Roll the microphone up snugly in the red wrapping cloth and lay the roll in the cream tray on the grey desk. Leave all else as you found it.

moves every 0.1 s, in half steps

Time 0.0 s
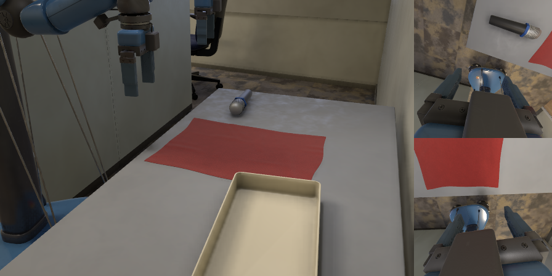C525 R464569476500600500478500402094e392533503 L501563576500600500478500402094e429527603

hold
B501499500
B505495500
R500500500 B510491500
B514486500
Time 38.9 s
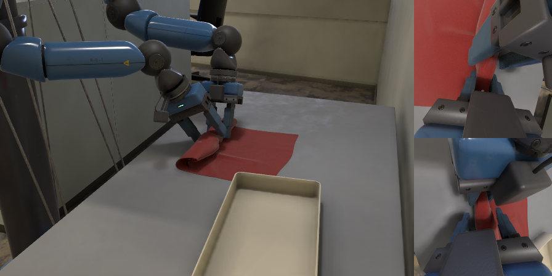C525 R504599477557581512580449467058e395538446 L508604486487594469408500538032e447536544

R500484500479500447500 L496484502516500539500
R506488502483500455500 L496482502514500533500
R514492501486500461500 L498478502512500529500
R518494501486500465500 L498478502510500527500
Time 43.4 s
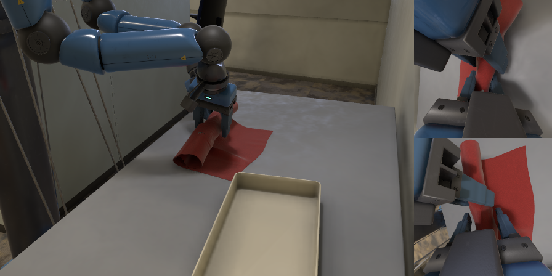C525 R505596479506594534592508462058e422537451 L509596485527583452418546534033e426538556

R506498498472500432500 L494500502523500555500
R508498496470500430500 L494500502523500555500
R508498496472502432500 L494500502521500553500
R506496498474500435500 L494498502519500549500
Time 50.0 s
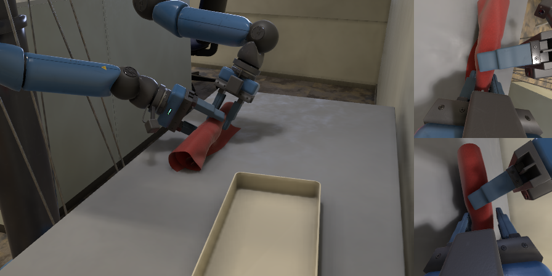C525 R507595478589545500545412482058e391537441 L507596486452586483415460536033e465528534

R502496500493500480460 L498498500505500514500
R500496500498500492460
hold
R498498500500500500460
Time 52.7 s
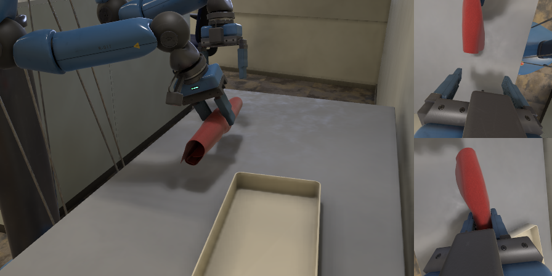C525 R511585458543588521588466466036e404538449 L512573509506596473409517538094e437538551

R529496382502496508500 L502486528501500486500
R529500380500496506500 L501494514
R529500380500496506500 L500498504
R531500380500496506500 L500500500500500500500
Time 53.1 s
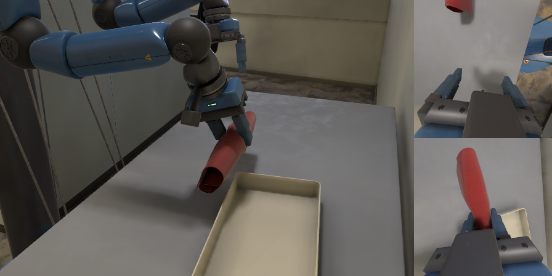C525 R517585432538590524590470469036e418537445 L512572512510596473410520538094e434538553

R529500380500496506500 L500500500
R529498380500496506500
R529498380500496506500
R529498380500496506500
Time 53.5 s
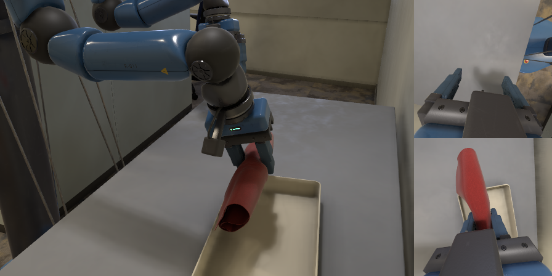C525 R524585405533591527593475472036e434532433 L512572512510596473410520538094e434538553

R529498382500496506500
R527498388498496504500
R526498398498498504500
R519496421500498504500
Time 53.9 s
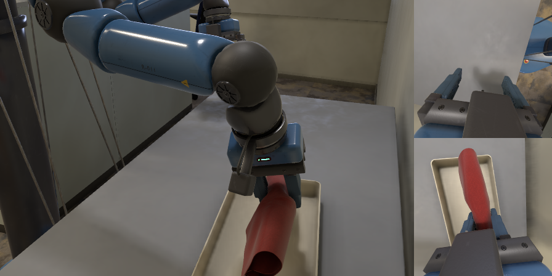C525 R530585382529592528594478474036e449520416 L512572512510596473410520538094e434538553

R513496445
R504498474
hold
hold
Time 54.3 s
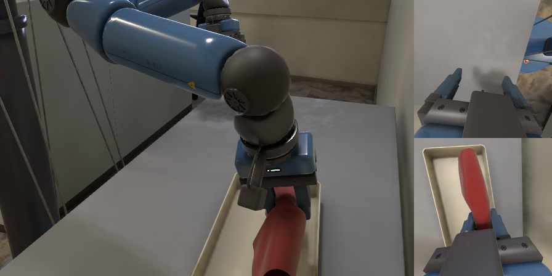C525 R531585376528592528594479475036e454513409 L512572512510596473410520538094e434538553

hold
R500498500
hold
hold
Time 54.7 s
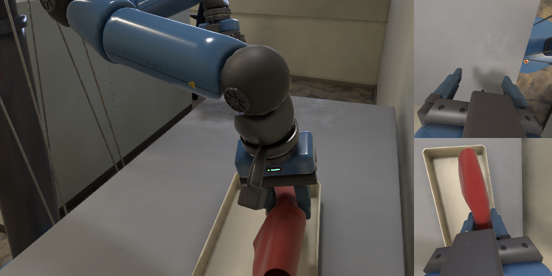C525 R531585376528592528594479475036e454513409 L512572512510596473410520538094e434538553

hold
hold
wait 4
R500512500498500496500
R500528500498500492500
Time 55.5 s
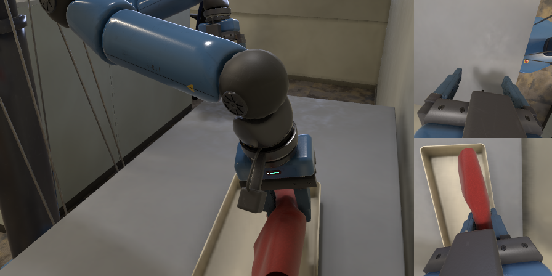C525 R531587376530592527594477475036e454513409 L512572512510596473410520538094e434538553

R496544502497500486500
R494554500495500484500
R484552503
R476540505
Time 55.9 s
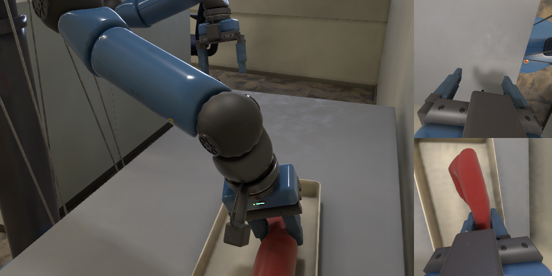C525 R529598377537589526592469476036e451515410 L512572512510596473410520538094e434538553

R468528508502500506500
R467518510503500514500
R472508508503500514500
R480504505503500512522
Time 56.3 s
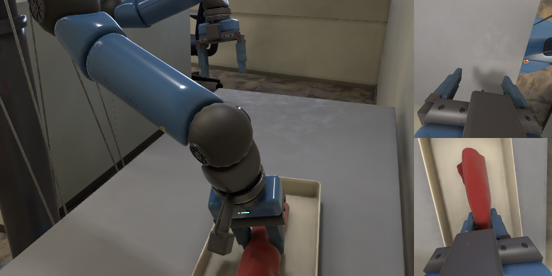C525 R523602379529592527594477475036e450517411 L512572512510596473410520538094e434538553

hold
R500498500
hold
R502498500
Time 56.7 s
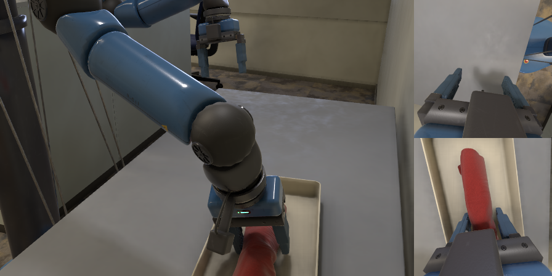C525 R522602379528592528595479475058e451516410 L512572512510596473410520538094e434538553

hold
hold
hold
hold
R496486496
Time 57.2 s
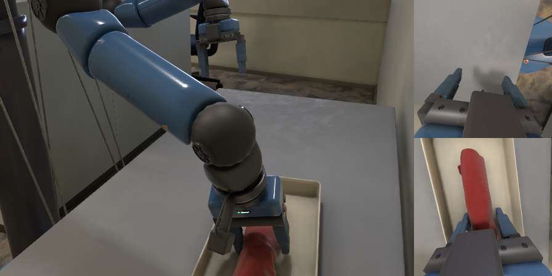C525 R523602379528592528595479475058e451516410 L512572512510596473410520538094e434538553

R492472493
R487454489
R483438487
R473426486496500500500
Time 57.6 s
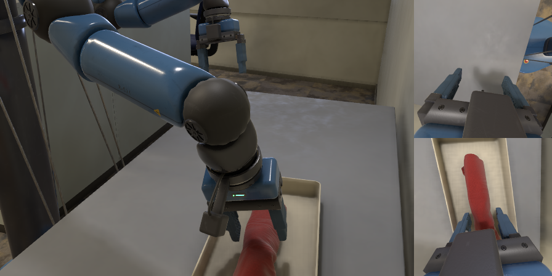C525 R520592376528592527594479475058e446520412 L512572512510596473410520538094e434538553

R459418489492502500536
R445416489488502499500
R439420488484502497500
R447438491486504499500
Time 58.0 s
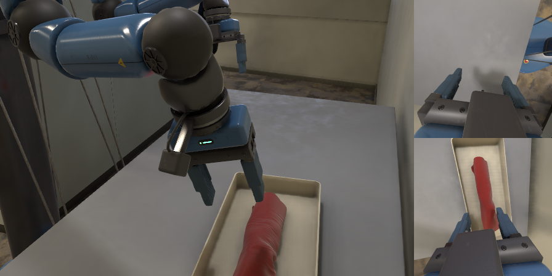C525 R509575373529594518594475476068e436528419 L512572512510596473410520538094e434538553

R462456494492502500500
R480478495496500500500
hold
hold
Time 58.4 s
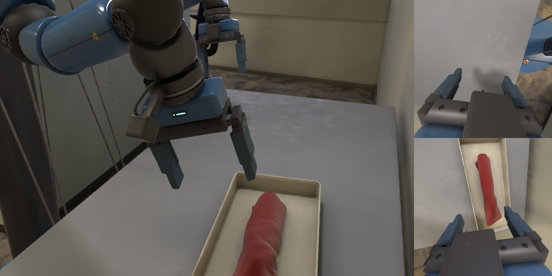C525 R504569372530594514593474476094e432529421 L512572512510596473410520538094e434538553

hold
hold
hold
hold
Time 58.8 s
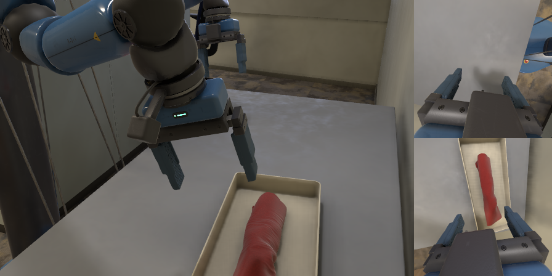C525 R504569372530594514593474476094e432529421 L512572512510596473410520538094e434538553

hold
hold
hold
hold
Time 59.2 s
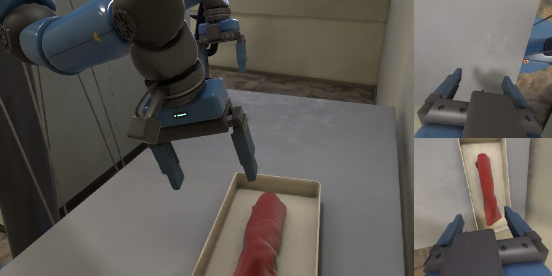C525 R504569372530594514593474476094e432529421 L512572512510596473410520538094e434538553

hold
hold
hold
hold
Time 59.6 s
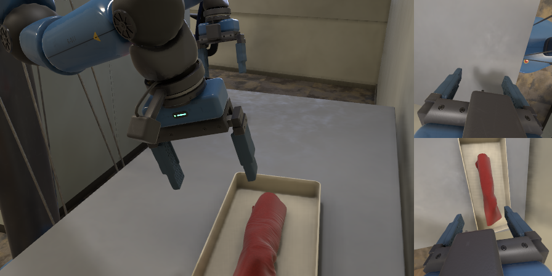C525 R504569372530594514593474476094e433529421 L512572512510596473410520538094e434538553

done
